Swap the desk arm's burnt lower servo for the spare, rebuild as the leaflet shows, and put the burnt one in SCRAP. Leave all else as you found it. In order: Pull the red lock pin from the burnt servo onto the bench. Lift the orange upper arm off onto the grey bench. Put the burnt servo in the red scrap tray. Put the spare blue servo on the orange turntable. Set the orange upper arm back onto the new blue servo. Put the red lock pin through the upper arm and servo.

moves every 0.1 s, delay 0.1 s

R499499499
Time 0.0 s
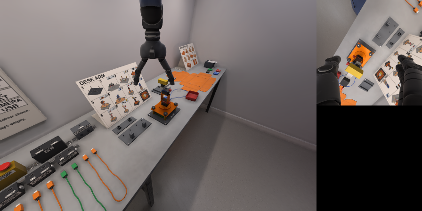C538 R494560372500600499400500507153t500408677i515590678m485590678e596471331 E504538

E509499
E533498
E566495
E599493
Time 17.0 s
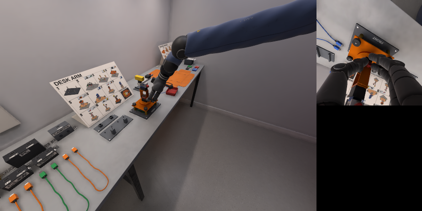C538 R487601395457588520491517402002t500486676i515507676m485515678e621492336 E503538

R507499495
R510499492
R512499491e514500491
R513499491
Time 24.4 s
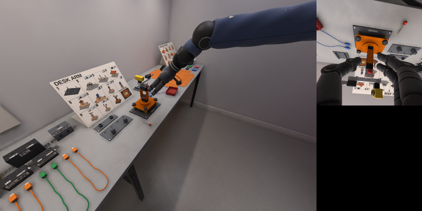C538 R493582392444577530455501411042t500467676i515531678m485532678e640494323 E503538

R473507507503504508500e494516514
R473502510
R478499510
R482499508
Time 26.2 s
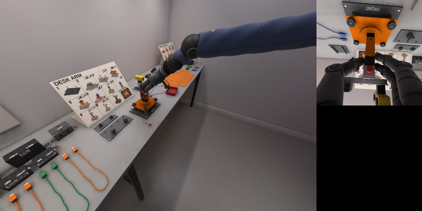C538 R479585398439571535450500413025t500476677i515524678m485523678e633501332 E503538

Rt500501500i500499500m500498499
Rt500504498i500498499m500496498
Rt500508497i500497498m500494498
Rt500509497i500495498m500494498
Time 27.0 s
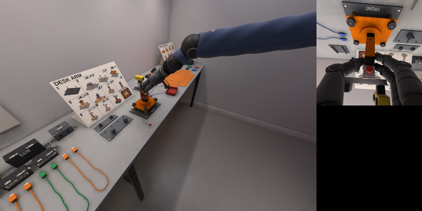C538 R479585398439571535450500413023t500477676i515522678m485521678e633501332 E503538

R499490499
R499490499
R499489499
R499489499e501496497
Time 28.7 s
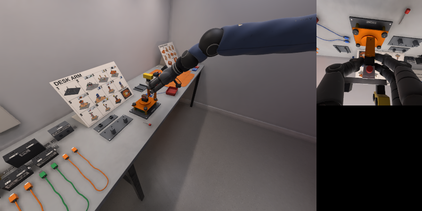C538 R494579389436569535453501412023t500477676i515522678m485521678e649502320 E503538

R517533489
R515535490e515524495
R513534491e513520495
R510531492
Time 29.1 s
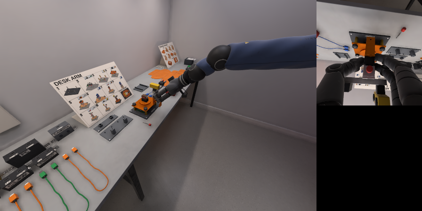C538 R502593385436569534454501411023t500477676i515522678m485521678e657511316 E503538

R506524495
R502519498
R499513499
R499509499
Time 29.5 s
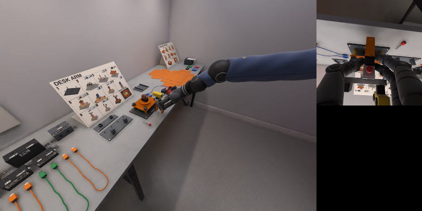C538 R505604383436569534454501411023t500477676i515522678m485521678e659518317 E503538

R499505499
R499503499
hold
hold
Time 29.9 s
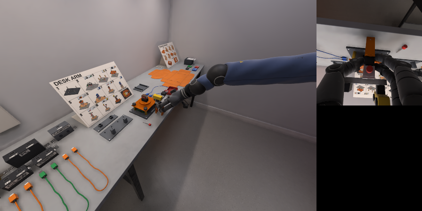C538 R505608383436569534454501411023t500477676i515522678m485521678e659520318 E503538

Rt500505499i500496499m500495499
Rt500502500i500499500m500498500
Rt500499500i500501500m500501500
Rt500498500i500502500m500502500
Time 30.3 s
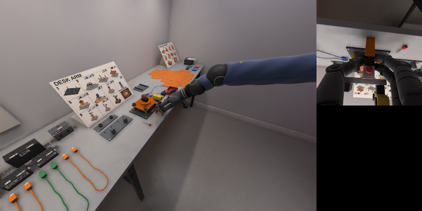C538 R505608383436569534454501411023t500476677i515522678m485521678e659520318 E503538

Rt500497500i500504500m500503500
Rt500496500i500505500m500504500
Rt500494500i500506500m500507500
hold
hold
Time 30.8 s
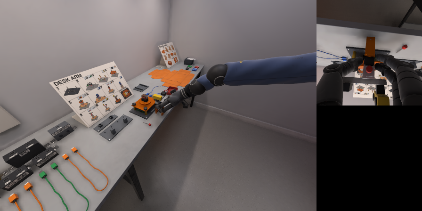C538 R505608383436569534454501411035t500470677i515528678m485527679e659520318 E503538

hold
R501499498i500501500
R508497494500501499500
R517494489499502499500e514498482
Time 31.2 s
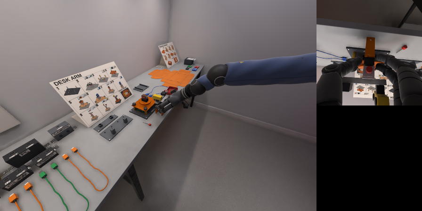C538 R506608382436569534454501411040t500468677i515530678m485530679e660520317 E503538

R524489484498503499500e519495474
R525483484498503497500e518490473
R520470487496502493500e505475480
R512456492494501490500e491458488
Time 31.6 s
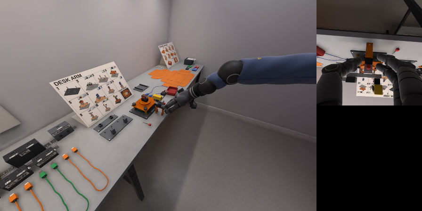C538 R516602377440572535450500413040t500468677i515530678m485530679e666517308 E503538

R503447497492501487500e477445496
R496444501491500485500e466443505
R486451506491500484500e454449518
R477460512491500484500e442451527
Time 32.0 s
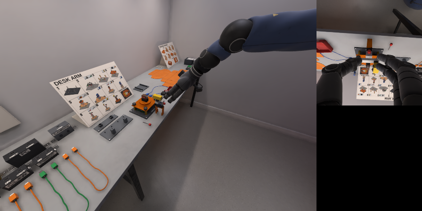C538 R518581376454585527450500414040t500468677i515531678m485530679e658497306 E503538

R469475517492500485500e434456531
R464485520493500487500e430462532
R462492520493501488500
R462495520494501488500
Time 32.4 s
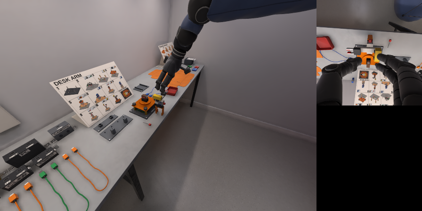C538 R507573382469594517450499414040t500468677i515531678m485530679e632478318 E503538

R461498521494500488500
R461502522495500489500e424486525
R461509522495500489500e423491523
R463516520495500490500e425499522
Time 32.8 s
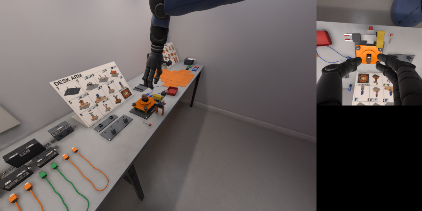C538 R492573391485599508449499414040t500468677i515531678m485530679e600470329 E503538

R468526517496500491500
R475534513498500493500
R484539508499500496500
R491538504
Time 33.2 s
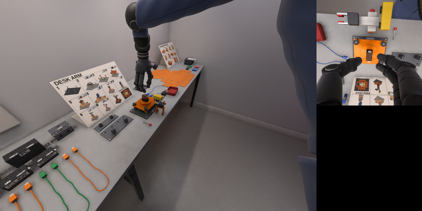C538 R478586399499600500449500414040t500468677i515531678m485530679e573472338 E503538

R497530501e495517512
R498519500
R498510499
R498505499500500500500
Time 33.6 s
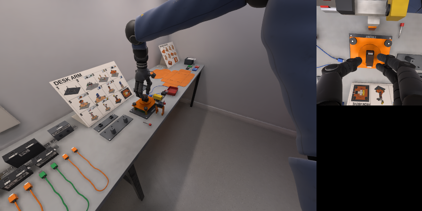C539 R477597399500600500449500414040t500468677i515531678m485530679e569478343 E503538

R499502499
hold
hold
Rt500501500m500498499
Rt500505500i500495500m500494499
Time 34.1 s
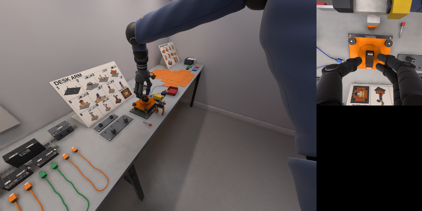C539 R477599399500600500449500414040t500468677i515531678m485530679e569479344 E503538

hold
Rt500505500m500495500
Rt500505500i500495500m500496500
Rt500505500i500495500m500496500
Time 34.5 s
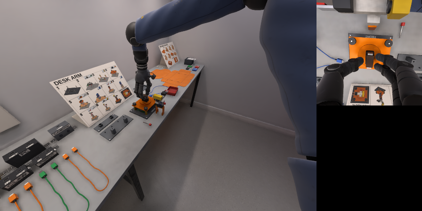C539 R477599399500600500449500414029t500474677i515526678m485524678e569479344 E503538

Rt500505500m500496500
Rt500505500i500495500m500496500
Rt500505500i500495500m500496500
Rt500505500m500499500
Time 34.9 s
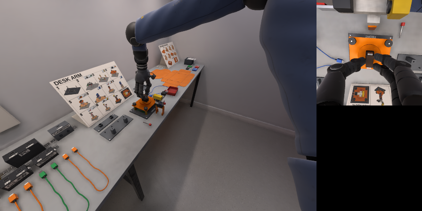C538 R477599399500600500449500414019t500480677i515521678m485520678e569479344 E503538

Rt500502499i500499499m500499499
Rt500505497i500496498m500496498
Rt500509496i500493497m500492497
hold
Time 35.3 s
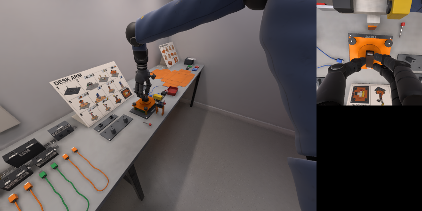C539 R477599399500600500449500414017t500481676i515520678m485520678e569479344 E503538

hold
R499494499
R499489499
R499487499
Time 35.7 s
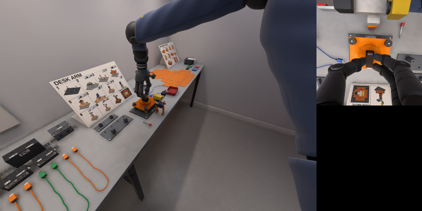C539 R477597399500600500449500414016t500481676i515520678m485519677e569479344 E503538

R499486499
R499485499
R499484499
R499489499
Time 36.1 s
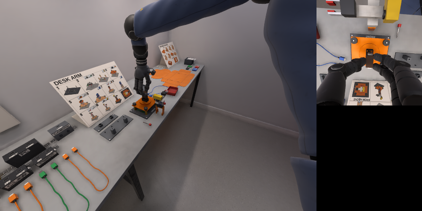C539 R477592399500600500449500414016t500481676i515520678m485519677e569476342 E503538

R499495499
hold
hold
R506497506
R514495515
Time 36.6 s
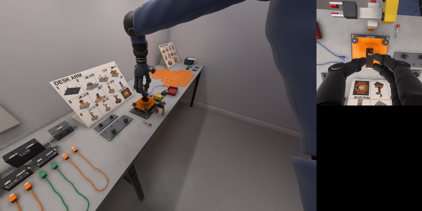C539 R477590399500600500449500414016t500481676i515520678m485519677e569475341 E503538

R524494524
R530495531e507501500
R534496535
R535496536
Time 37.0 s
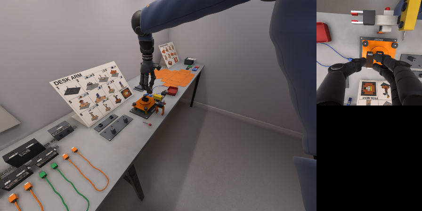C539 R486589409500600499449499414016t500482676i515520678m485519677e572475341 E503538

R536499536
R536501536
R536504535
R536505535e499510507
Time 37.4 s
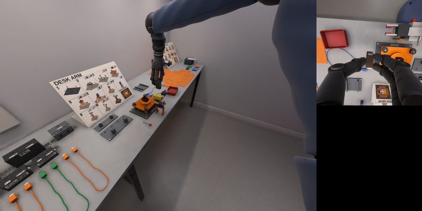C539 R502588425499600499450499414016t500482676i515520678m485519677e575478342 E503538

R536507534
R535507534
R535510534e500523514
R533514532e501529517
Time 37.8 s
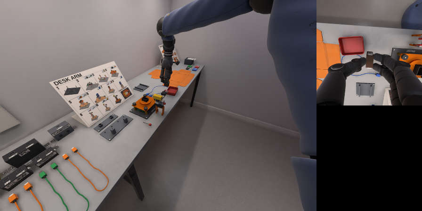C539 R518592441499600499450499414016t500482676i515520678m485519677e576482345 E503538

R525522523e502529517
R516526514
R507523506
R501516501
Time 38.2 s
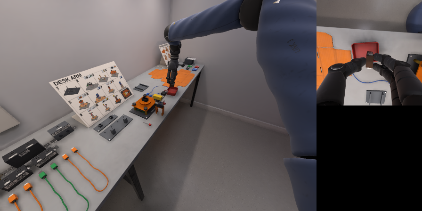C539 R529601451499600499450499414016t500482676i515520678m485519677e577492351 E503538

R499508499
R499504499
hold
R499500499
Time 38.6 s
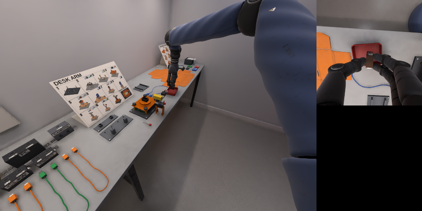C539 R530606452500600500449500414016t500482676i515520678m485519677e578495352 E503538

hold
hold
hold
R500507500
R501515502
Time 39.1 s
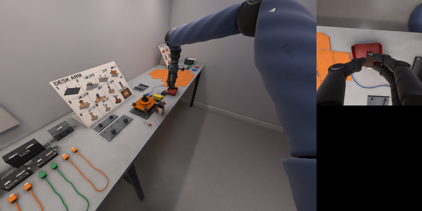C539 R530607452500600500449500414016t500482676i515520678m485519677e578496352 E503538

R502517502
R501512502
R500507500e501516507
R500504500e502515506
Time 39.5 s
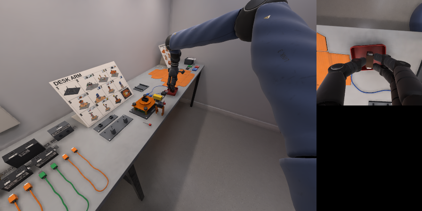C539 R530613453500600500449499414016t500482676i515520678m485519677e579500354 E503538

Re500511505
hold
hold
Rt500506498i500495499m500495499
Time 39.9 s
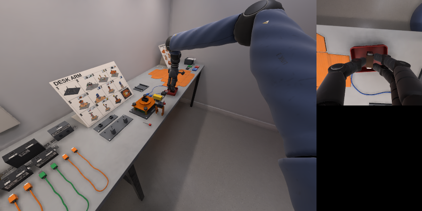C539 R531615454500600500449500414016t500482676i515520678m485519677e580503355 E503538

Rt500502499i500498499m500498499
Rt500499500i500501500m500501500
Rt500498500i500502500m500502500
Rt500497500i500504500m500503500
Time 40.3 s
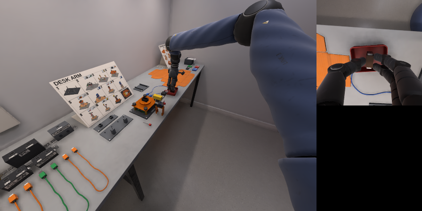C539 R531615454500600500449500414018t500480676i515521678m485520678e580503355 E503538

Rt500496500i500504500m500504500
Rt500491500i500506500m500507500
hold
hold
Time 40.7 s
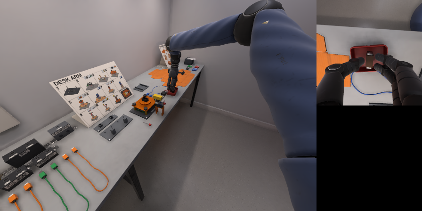C539 R531615454500600500449500414030t500474676i515526678m485526678e580503355 E503538

Ri500502500
R499497498
R499488498
R499476498
R498464495
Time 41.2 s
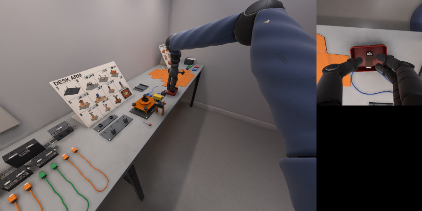C539 R531613453500600500449500414036t500470676i515528678m485528678e580502355 E503538

R497458489500501500500
R494460476500503500500
R492465463500504499500
R491468457499505499500e519477482
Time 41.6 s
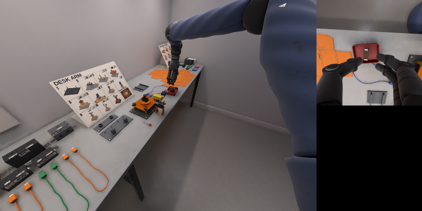C539 R530598448499600500448500415036t500470676i515528678m485528678e583492350 E503538

R490469454499505500500e518476481
R490470454499506500500e514469476
R490471453499506500500e513471476
R489472452499505500500e515478479
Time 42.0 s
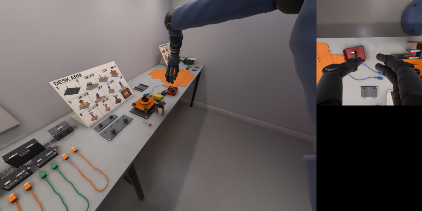C539 R526585430500600501441501419036t500470676i515528678m485528678e592480340 E503538

R489474451498505501500e516482480
R490476451498506501500e510475476
R489477451499506500500e510475475
R488479449499506500500e513483479
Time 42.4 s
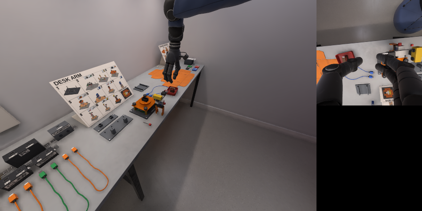C539 R522573410500600501435501424036t500470676i515528678m485528678e599468329 E503538

R488481449498506500500e515489483
R489482449498506500500e511484478
R489483449498506500500e507478474
R489485451499505500500e508484478
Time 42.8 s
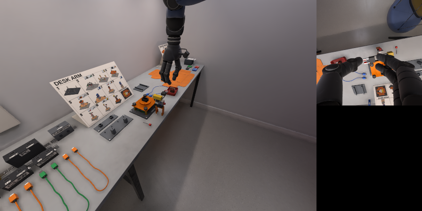C538 R517565389500600501429501430036t500470676i515528678m485528678e604460318 E503538

R490487458499505501500e510492485
R493492469498504501500
R495494480498502500500
R496496488499501500500
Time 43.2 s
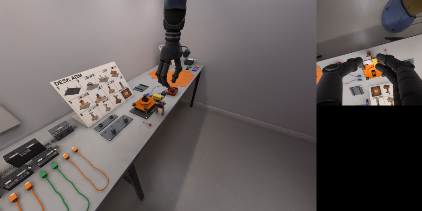C538 R514560372500600501424501435036t500470676i515529678m485528678e608455311 E503538

R497497493499501500500
R499498496
R499499498
hold
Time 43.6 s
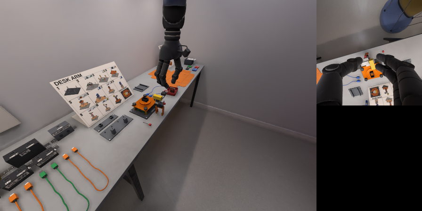C538 R513559368500600500423500436036t500470676i515529678m485528678e608454310 E503538

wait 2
B500499498
B501499494
B502498490
B503497486
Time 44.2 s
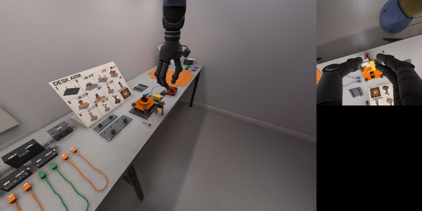C538 R513559368500600500423500436036t500470676i515529678m485528678e608454310 E503538

B504496482
B504495478
B505495474
B506494470
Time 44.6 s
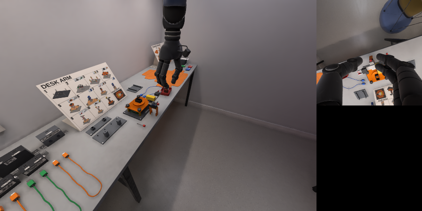C538 R513559368500600500423500436036t500470676i515528678m485528678e608454310 E503538

B507493466
B507492463
B508491458
B509490455
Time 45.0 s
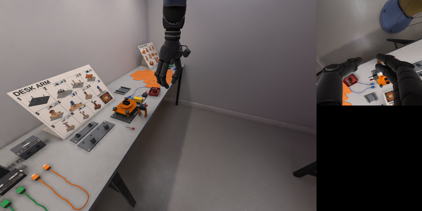C538 R513559368500600500423500436036t500470676i515528678m485528678e608454310 E503538

B509489451
B510489448
B511488444
B511487442
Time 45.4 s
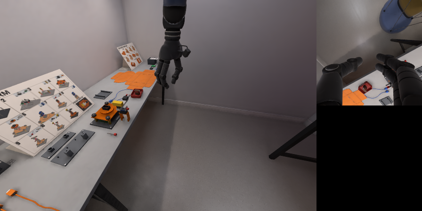C538 R513559368500600500423500436036t500470676i515528678m485528678e608454310 E503538

B512486439
B512486435
B512486433
B513485430
